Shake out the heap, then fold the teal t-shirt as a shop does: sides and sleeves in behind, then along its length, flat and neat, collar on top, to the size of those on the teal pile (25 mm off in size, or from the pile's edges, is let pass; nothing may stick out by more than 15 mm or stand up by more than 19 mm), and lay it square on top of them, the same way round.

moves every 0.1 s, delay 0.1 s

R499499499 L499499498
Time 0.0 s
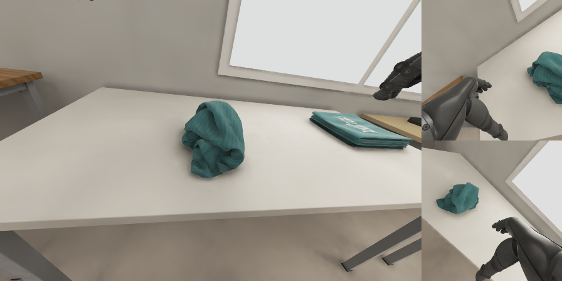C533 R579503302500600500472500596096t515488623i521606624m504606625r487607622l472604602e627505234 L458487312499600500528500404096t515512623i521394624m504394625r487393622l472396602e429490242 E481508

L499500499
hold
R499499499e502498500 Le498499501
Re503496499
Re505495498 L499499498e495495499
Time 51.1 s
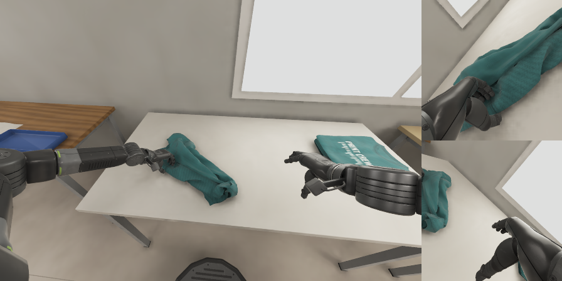C543 R570600321498598518492482598096t515488623i521606624m504606625r487607622l472604602e634530245 L446651368502600503440504420042t515481625i521425625m504425626r487424621l473422610e386563298 E505542

hold
hold
Lt500494500i500505500m500505500r500505500l500503500
hold
Li500505500m500505500r500505500l500504500
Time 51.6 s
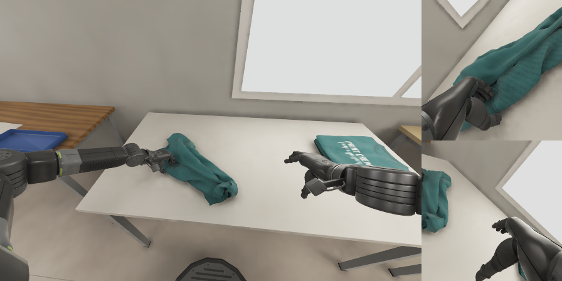C543 R570601321498598518492482598096t515488623i521606624m504606625r487607622l472604602e634530246 L446651368503600503440504420037t515479625i521427625m504427625r487427621l473424610e386563298 E505542

Lt500495500i500505500m500505500r500505500l500504500
Lt500495500i500505500m500505500r500505500l500504500
Li500506500m500505500r500505500l500504500
Lt500495500i500506500m500505500r500505500l500505500
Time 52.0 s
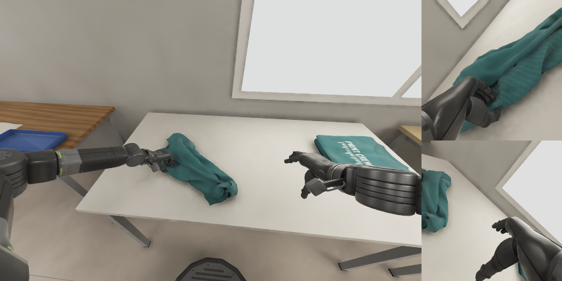C543 R570601321498598518492482598096t515488623i521606624m504606625r487607622l472604602e634530246 L446651368503600503440504420025t515473625i521433626m504433625r487433621l473429610e386563298 E505542

Lt500495500i500506500m500505500r500505500l500505500
Lt500495500i500506500m500505500r500505500l500505500
Lt500495500i500506500m500505500r500505500l500506500
Lt500495500i500507500m500505500r500505500l500506500
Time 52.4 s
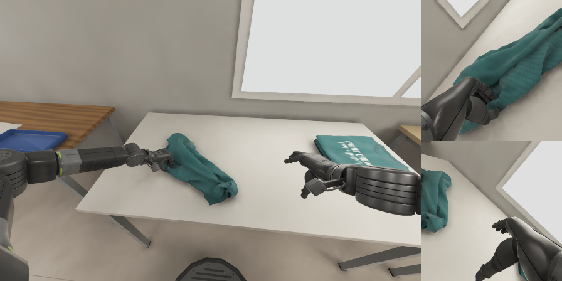C543 R570601321498598518492482598096t515488623i521606624m504606625r487607622l472604602e634530246 L446651368503600503440504420015t515468625i521438626m504438625r487438622l472434610e386563298 E505542

Lt500494500i500507500m500505500r500505500l500506500
Lt500494499i500508499m500505500r500505500l500506500
Lt500493500i500509499m500505500r500505500l500506500
Lt500492499i500509498m500506499r500505500l500506500
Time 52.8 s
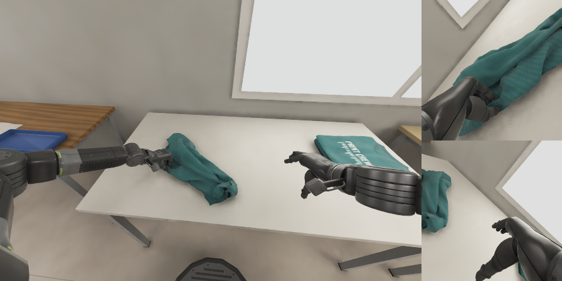C543 R570601321498598518492482598096t515488623i521606624m504606625r487607622l472604602e634530246 L446651368503600503440504420005t515464625i521445626m504444626r487445622l472442610e386563298 E505542

Lt500497499i500505499m500506500r500505500l500506500
Li500503499m500507499r500506500l500506499
Lt500488497i499507498m500503499
Lt502474491i498513495m500505496
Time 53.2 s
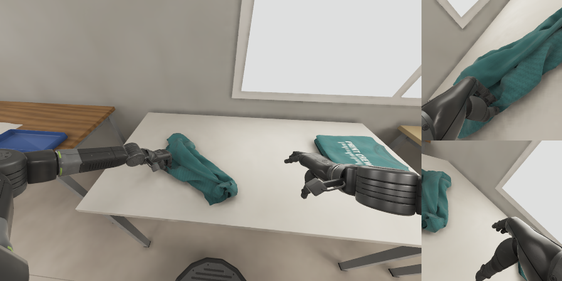C543 R570601321498598518492482598096t515488623i521606624m504606625r487607622l472604602e634530246 L446651368503600503440504420003t515466626i521449626m504448626r487452622l472450609e386563298 E505542

Lt503462484i498518492m500507495
Lt504460480i498522490m500510494
Lm501510495
L499501500
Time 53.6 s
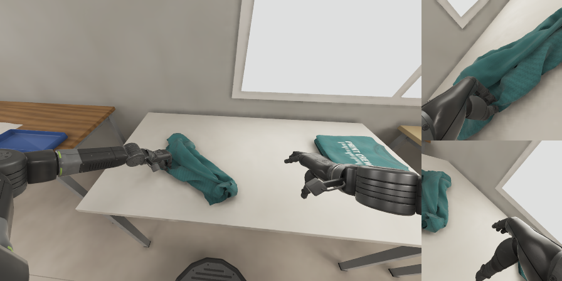C543 R570600321498598518492482598096t515488623i521606624m504606625r487607622l472604602e634530246 L446651368503600503440504420000t515463626i521448626m503447626r487453622l472451609e386563298 E505542

hold
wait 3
L499495500501500500500
L499488500502500499500
L499478501503500498500
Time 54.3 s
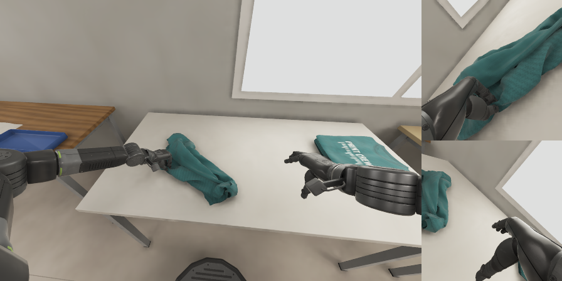C543 R570600321498598518492482598096t515488623i521606624m504606625r487607622l472604602e634530246 L446650368503600503440504420000t515463626i521448626m504447626r487453622l472451609e386563297 E505542

L500472500503500497500
L500468500504500497500
L500468500504500497500
L499468500504500497500
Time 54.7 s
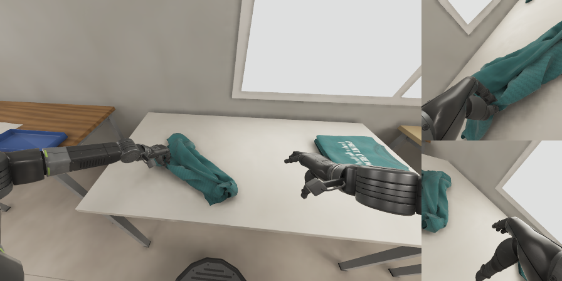C543 R570600321498598518492482598096t515488623i521606624m504606625r487607622l472604602e634530245 L446640368506600508440510420000t515463626i521448626m504447626r487453622l472451609e382560294 E505542

L500468501504500497500
L500474501503500498500
L500481501502500498500e496492495
L500489500e499494499
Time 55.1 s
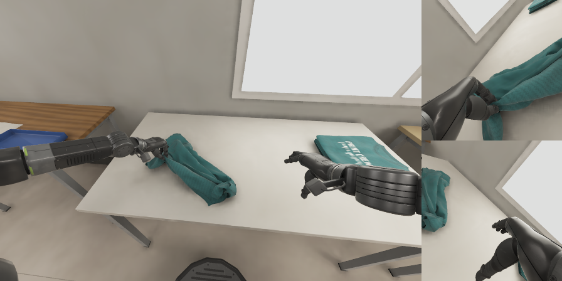C543 R570600321498598518492482598096t515488623i521606624m504606625r487607622l472604602e634530245 L446630369509599513441516421000t515462626i521448626m504447626r487453622l472451609e379557290 E505542

hold
hold
hold
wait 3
R501499500
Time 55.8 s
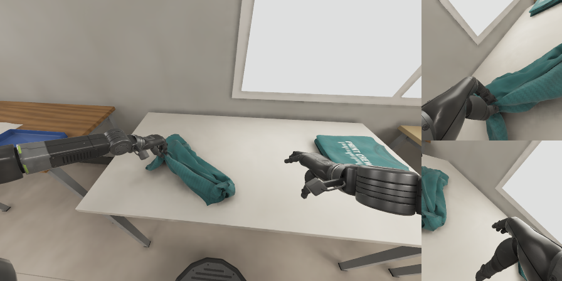C543 R570600321498598518492482598096t515488623i521606624m504606625r487607622l472604602e634530245 L446626369511598514441517421000t515462626i521448626m504447626r487453622l472451609e378555289 E505542

R503499501500501501500
R505498502500503503500 L500499499
R508497502500504505500e503504489
R510496503500506507500e503504487
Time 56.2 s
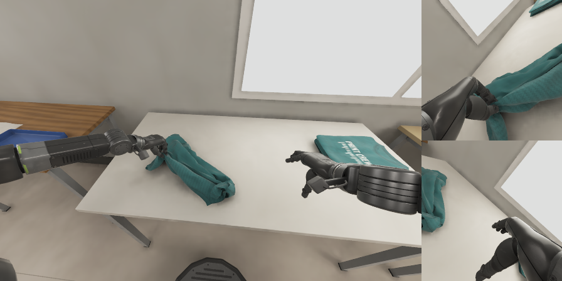C543 R571600322496598518495482598096t515488623i521606624m504606625r487607622l472604602e635531244 L446626369511598514441517421000t515462626i521448626m504447626r487453622l472451609e378555289 E505542

R512495504500507508500e503507486
R512495505501508510500e504510484
R513494507501508512500e505513481
R512494508501509515500e504516482
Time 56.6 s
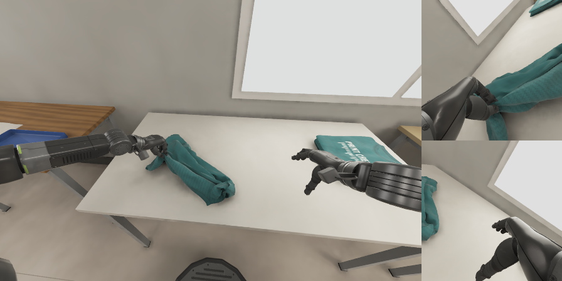C543 R575599324485597520506481598096t515488623i521606624m504606625r487607622l472604602e636534239 L446626369511598514441517421000t515462626i521448626m504447626r487453622l472451609e378555289 E505542

R510494509502509517500e504520483
R507493510502508518500
R503492511502507519500
R499492513503506521500e502528492
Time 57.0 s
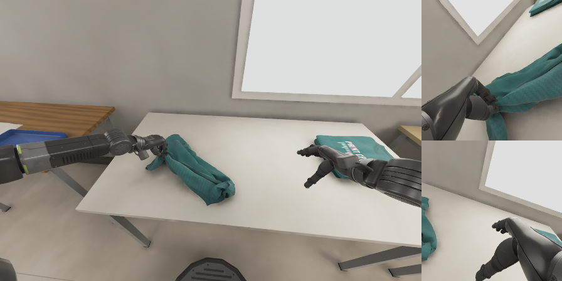C543 R578596328465591524522482596096t515488623i521606624m504606625r487607622l472604602e638541232 L446626369511598514441517421000t515462626i521448626m504447626r487453622l472451609e378555289 E505542

R496491515503505522500e502531496
R492490517503504523500
R488488517504502523500e499532505
R484487518504501523500e498524511
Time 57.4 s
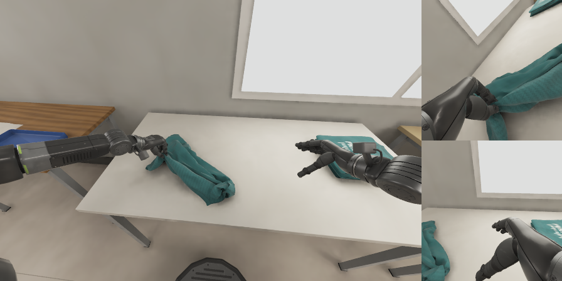C543 R575592334441575531533487594096t515488623i521606624m504606625r487607622l472604602e638554230 L446626369511598514441517421000t515462626i521448626m504447626r487453622l472451609e378555289 E505542

R482484519504499521500e498518515
R478484519503498520500e497521519
R477483518503497518500e496519521
R477482517503497517500e496516521
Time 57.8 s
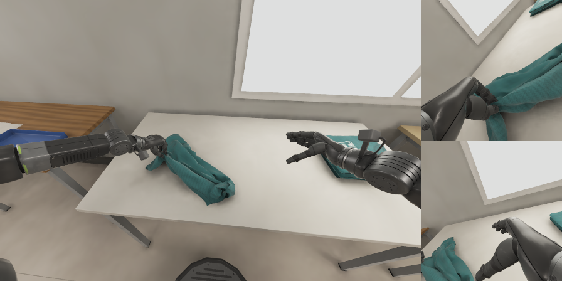C543 R567585342422554533534493594096t515488623i521606624m504606625r487607622l472604602e638563235 L446626369511598514441517421000t515462626i521448626m504447626r487453622l472451609e378555289 E505542

R477483515503496515500e495513522
R478483513503496513500e496509520
R480484512502496511500e496506520
R482486509502497509500e496504518
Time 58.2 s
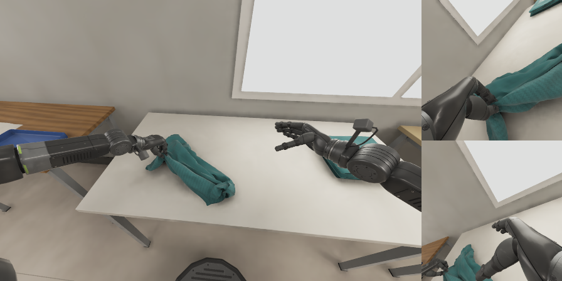C543 R557578347411536530530495595096t515488623i521606624m504606625r487607622l472604602e636569244 L446626369511598514441517421000t515462626i521448626m504447626r487453622l472451609e378555289 E505542

R485488507501497507500e496503515
R488490505501498505500e497503511
R492493503501498503500e497501509
R496496502501499502500e499500505
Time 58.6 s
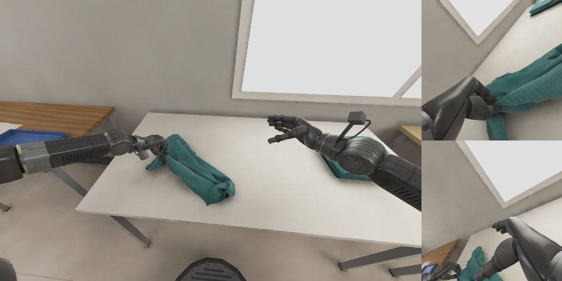C543 R551574350407527526527497596096t515488623i521606624m504606625r487607622l472604602e634570250 L446626369511598514441517421000t515462626i521448626m504447626r487453622l472451609e378555289 E505542

hold
R499499499
hold
hold
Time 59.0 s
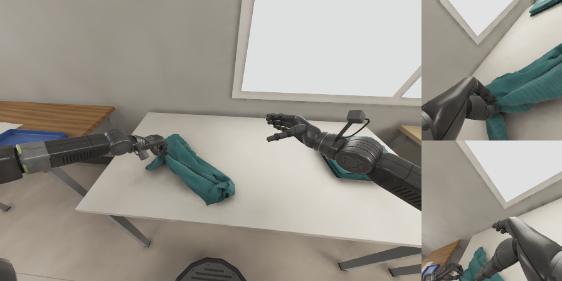C543 R551573351407526526526496596096t515488623i521606624m504606625r487607622l472604602e634570251 L446626369511598514441517421000t515462626i521448626m504447626r487453622l472451609e378555289 E505542

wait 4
R500498498
hold
hold
hold
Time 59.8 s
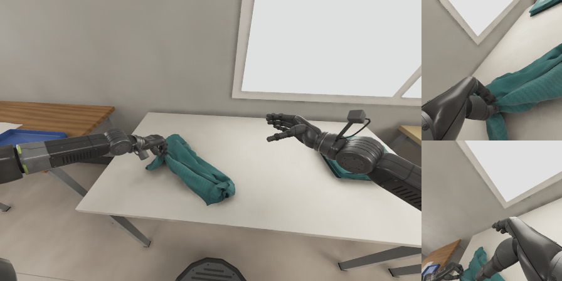C543 R551572351407526526526496596096t515488623i521606624m504606625r487607622l472604602e634570251 L446626369511598514441517421000t515462626i521448626m504447626r487453622l472451609e378555289 E505542

L501489500502500499500
L503478500503499498500
L506465500505498497500
L508457499506498496500
L509450499507498496500
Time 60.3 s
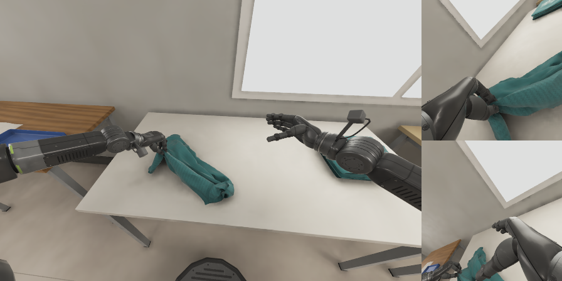C543 R551573350407526526526496596096t515488623i521606624m504606625r487607622l472604602e634570251 L447619369513598517443521421000t515462626i521448626m504447626r487453622l472451609e377554287 E505542

L509449500507498496500
L510451500507498496500
L510451499507497495500e497489495
L510451499507497495500
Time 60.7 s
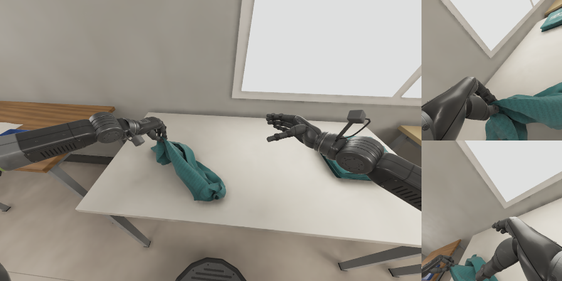C543 R551572351407526526526496596096t515488623i521606624m504606625r487607622l472604602e634570251 L451600370517595527446532422000t515462626i521448626m504447626r487453622l472451609e374551283 E505542

L511450499507498495500
L511451498506498495500
L511452498506498495500
L511452498507498495500
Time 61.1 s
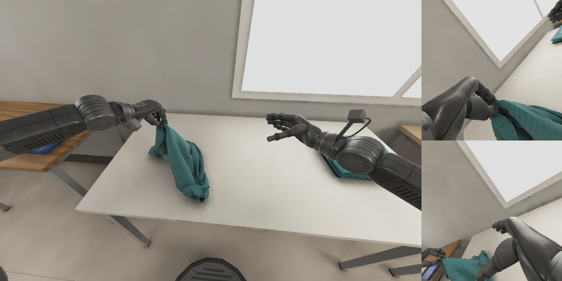C543 R551572350407526526526496596096t515488623i521606624m504606625r487607622l472604602e634570251 L455582370522591536451542424000t515462626i521448626m504447626r487453622l472451609e374547282 E505542

L512452498508498496500
L513451497508497496500
L513451497508497496500e504489505
L514452496508497495500e504488505
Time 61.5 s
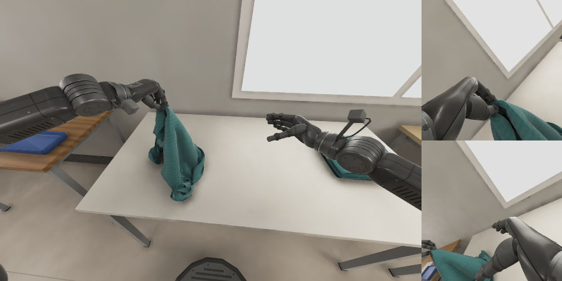C543 R551572350407526526526496596096t515488623i521606624m504606625r487607622l472604602e634570251 L460561369526585547457553427000t515462626i521448626m504446626r487453622l472451609e375544283 E505542

L514452497509498495500e507486507
R500500500 L515453497509498496500
L515453497509497496500
L515453496509497495500
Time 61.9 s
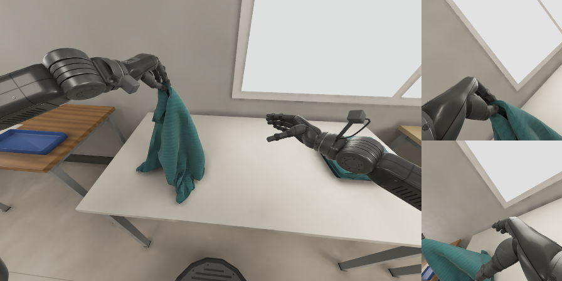C543 R551573351407526526526496596096t515488623i521606624m504606625r487607622l472604602e634570251 L466542369530577557463564433000t515462625i521448626m504446626r487453622l472451609e377539285 E505542

L515452496509497495500
L515453497509498496500
L516453497509498496500e514483512
R500499499 L516453497508497496500e514481511
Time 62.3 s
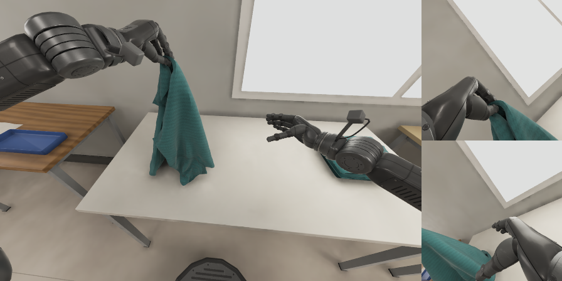C543 R551573351407526526526496596096t515488623i521606624m504606625r487607622l472604602e634570251 L472523368532567567470574440000t515462625i521448626m504446626r487453622l472451609e381534290 E505542

L516453496508497496500e516482512
L516454496509498496500e517482511
L516453496509498496500
L516453495509498496500
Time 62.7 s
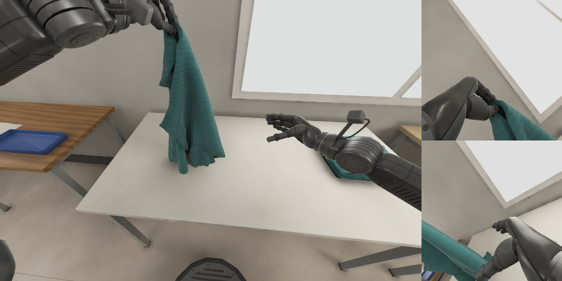C543 R551573351407526526526496596096t515488623i521606624m504606625r487607622l472604602e634570251 L479505367533558575476582447000t515462625i521448626m504446626r487453622l472451609e387527295 E505542

L516453494508498496500
L516454494508498496500e520480507
L516454494509498497500e521479506
L516454493509498497500e522480506
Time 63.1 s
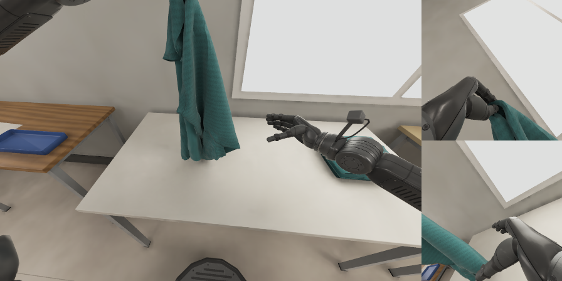C543 R551573351407526526526496596096t515488623i521606624m504606625r487607622l472604602e634570251 L485486366533547581482588456000t515462625i521448626m504446626r487453622l472451609e395519298 E505542

L516455492509498497500e522480505
L513463493507499497500
L509473495505499498500
L504485497503499498500
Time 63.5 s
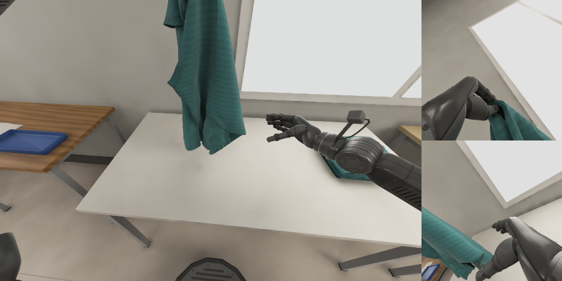C543 R551573351407526526526496596096t515488623i521606624m504606625r487607622l472604602e634570251 L492469364533537587486593466000t515462625i521448626m504446626r487453622l472451609e403512300 E505542

hold
hold
hold
hold
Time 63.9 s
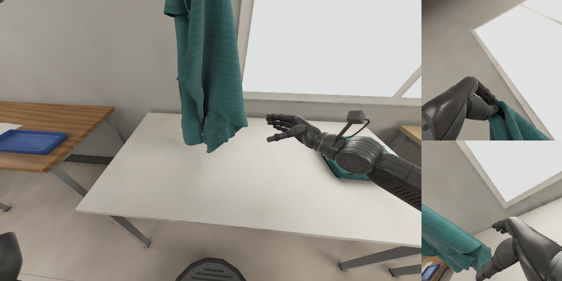C543 R551573351407526526526496596096t515488623i521606624m504606625r487607622l472604602e634570251 L493465363533534588488594468000t515462625i521448626m504446626r487453622l472451609e406510301 E505542

hold
hold
hold
hold
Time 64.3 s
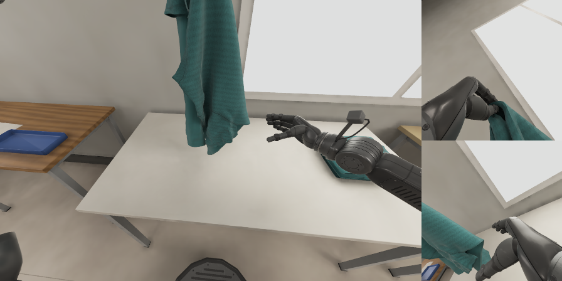C543 R551573351407526526526496596096t515488623i521606624m504606625r487607622l472604602e634570251 L493465363533534588488594468000t515462625i521448626m504446626r487453622l472451609e406510301 E505542

L498498498
hold
hold
hold
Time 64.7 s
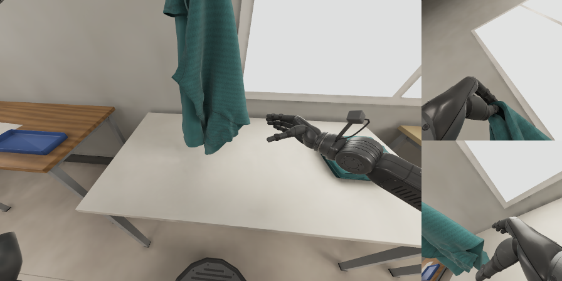C543 R551573351407526526526496596096t515488623i521606624m504606625r487607622l472604602e634570251 L493465363533534588488594468000t515462625i521448626m504446626r487453622l472451609e406510301 E505542

L498499499
E500492
E500470
E500445
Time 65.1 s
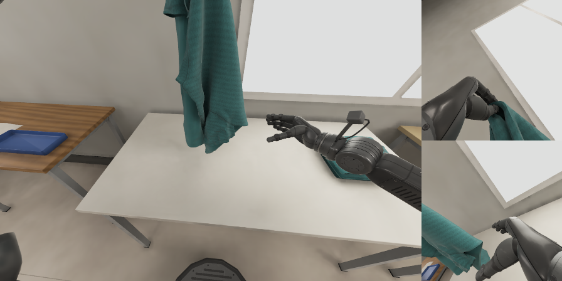C542 R551573351407526526526496596096t515488623i521606624m504606625r487607622l472604602e634570251 L493465363533534588488594468000t515462625i521448626m504446626r487453622l472451609e405511300 E505542

E500431
E500439
hold
hold
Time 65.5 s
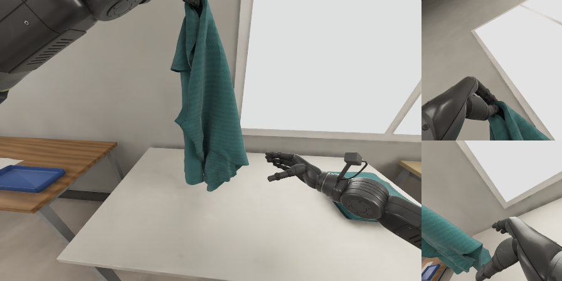C528 R551578348407526526526496596096t515488623i521606624m504606625r487607622l472604602e634575248 L493470361533534588488594468000t515462625i521448626m504446626r487453622l472451609e405515298 E505527

hold
hold
hold
hold
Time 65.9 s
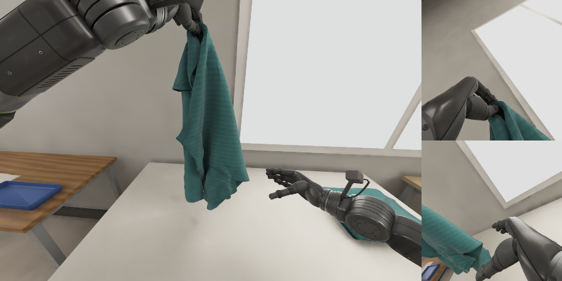C525 R551579348407526526526496596096t515488623i521606624m504606625r487607622l472604602e634576248 L493471360533534588488594468000t515462625i521448626m504446626r487453622l472451609e405516298 E505524

hold
hold
hold
hold
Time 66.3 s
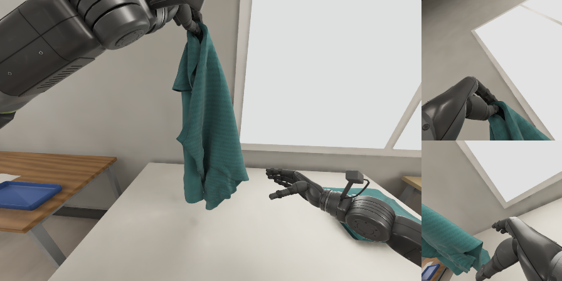C525 R551579348407526526526496596096t515488623i521606624m504606625r487607622l472604602e634576248 L493471360533534588488594468000t515462625i521448626m504446626r487453622l472451609e405516298 E505524

hold
hold
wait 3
R499499498500502500500t500504501i500496501m500496500r500496500l500497502 L501499500500498500500
R499499497500505500500t500510501i500490501m500490500r500490500l500493504 L502500501500496500500
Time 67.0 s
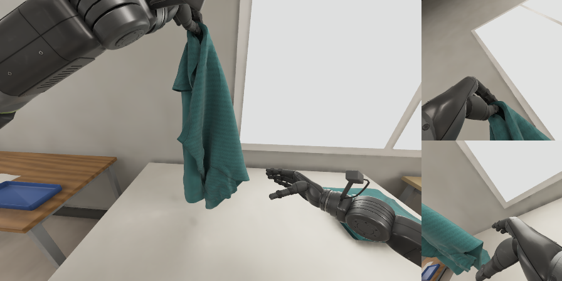C525 R551579348407526526526496596096t515488623i521606624m504606625r487607622l472604602e634576248 L493471360533534588488594468000t515462625i521448626m504446626r487453622l472451609e405516298 E505524

R498500496500508501500t500511501i500488501m500488500r500488500l500491504 L505500502500493500500
R498499496501510502500t500513500i500488500m500488500r500488500l501491504 L506500503500491500500
R499499496501511502500t500512500i500489500m500488500r500488500l501492503 L508501504500489500500
R499499496501512502500t500512500i500489500m500488500r500488500l500491502 L507501504500489500500
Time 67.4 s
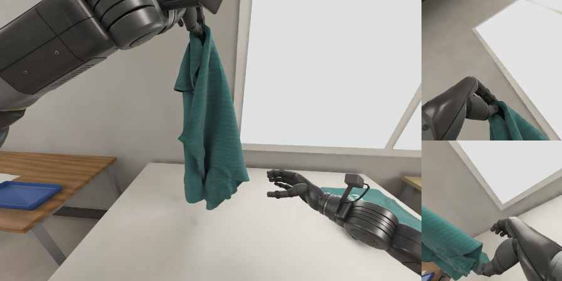C525 R551579347410525535535497594079t515500624i521593626m504594625r488594622l472595607e633582246 L495471361526534590490594467000t515462625i521448626m504446626r487453622l472451609e410514299 E505524

R498499496501512501500t500509500i500496500m500497500r500493500 L507501504501489500500
R498499496501512502500t500502500m500499500r500499500 L507501504501489500500
R498499496501511502500t500502500i500498500m500499500r500499500l500498500 L507501504500490500500e521489501
R497500496501511502500t501513499i500491500m500494500 L507501504500490500500e522489500
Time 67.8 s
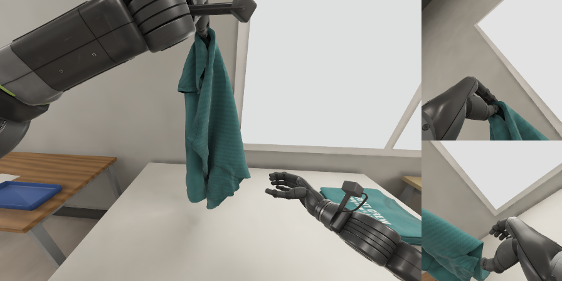C525 R551579346416522550550496586059t515512624i521584626m504586625r488584622l472586609e629593245 L498472364512534593495594466000t515462625i521448626m504446626r487453622l472451609e418511301 E505524

R497499496501511501500t500501500i500498500m500498500e487522504 L506501504500489500500
R497500496501512501500m500498500e485522506 L507502505500489500500
R498499497501512501500 L507501505500489500500
R496500497501512502500 L507501505500489500500
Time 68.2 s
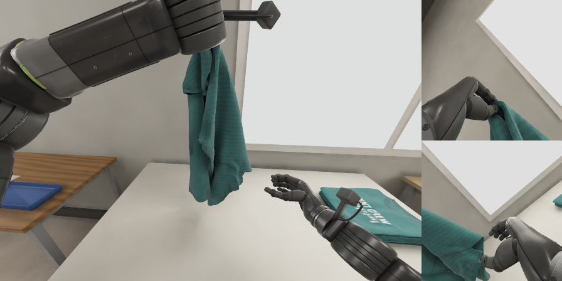C525 R551579345424520562563497577052t515515624i521581626m504582625r488583622l472585609e623601247 L500473366498534594500594466000t515462625i521448626m504446626r487453622l472451609e427507301 E505524

R495499497502511502500 L507500504501490500500
R492498497502511501500t500499500 L507501504501490500500
R487496498502511501500 L506501505500489500500
R482495499502512501500 L506501505500489500500
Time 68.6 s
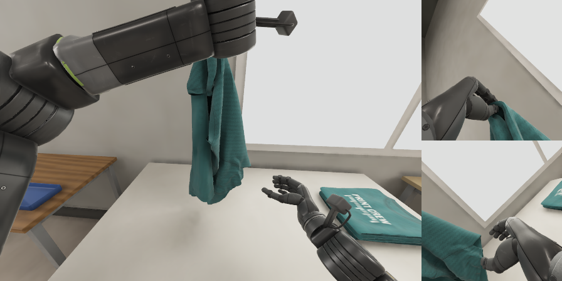C525 R550579345435516574575497566055t515512624i521582626m504582625r488583622l472585609e615611250 L503474368485534593505594466000t515462625i521448626m504446626r487453622l472451609e437505301 E505524

R477495500502512501500e457524528 L506501505500489500500
R473493500502511501500e454520530 L506501505500490500500
R469492500502511501500e450516531 L507501505500490500500
R467491500502511501500e446513530 L507501504500489500500
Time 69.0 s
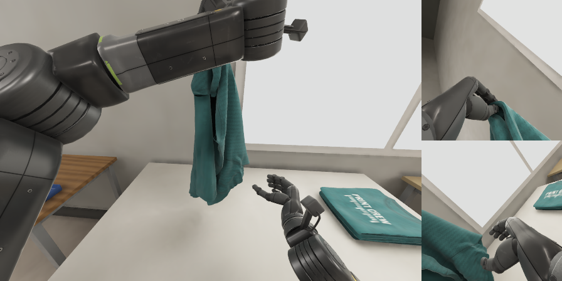C525 R542577345447513584584496553055t515512624i521582626m504582625r488583622l472585609e598621260 L506475370471534589510594467000t515462625i521448626m504446626r487453622l472451609e448504301 E505524

R465490501502512501500e444508529 L507501504501489500500
R465491501502511501500e446504526 L506501504501490500500
R469491500502509501500e455501520 L505501504500492500500
R477493500501506501500e468499514 L503500502500494500500
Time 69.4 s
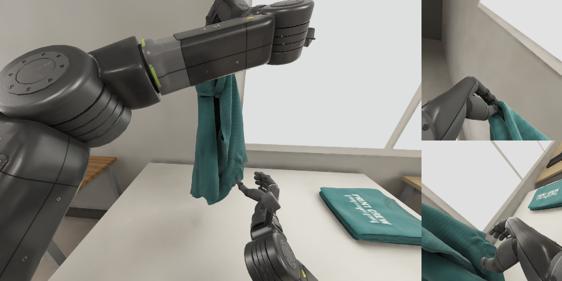C525 R530573346461510592592497539055t515512624i521582626m504582625r488583622l472585609e577625272 L509476373459534584515594469000t515462625i521448626m504446626r487453622l472451609e460505300 E505524

R488495499501504500500 L502499500
hold
R499499499500500500500
hold
